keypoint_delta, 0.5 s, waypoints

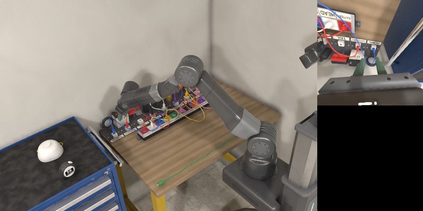R -292 1034 1328, -35 90 28, -63 0 -78, 32. Base. Camera 1205, -6 59 80, 100 9 0

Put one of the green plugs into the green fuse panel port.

R520461455563518469542518493 B500500500
